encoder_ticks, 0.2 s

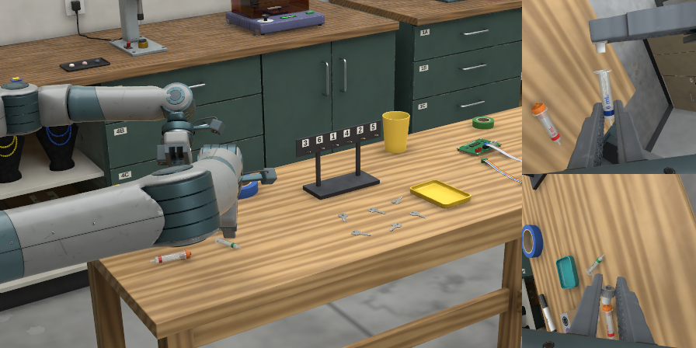R joints 98 21 -107 82 -80 37 -89, 763 48 104, 32 55 -77, -42 -65 -64, 19. L joints 88 29 -89 62 131 -86 3, 683 113 117, -32 -60 -73, -34 -65 68, 14. Torso joints 664. Camera 60 -1370 857, 45 81 -38, 87 -49 -4
3162,2285,830,2985,1137,2470,1038,19,3047,2383,1041,2754,3537,1065,2082,14,664

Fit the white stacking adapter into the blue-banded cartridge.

3142,2296,860,2995,1135,2431,977,0,3047,2384,1041,2755,3537,1065,2082,0,664
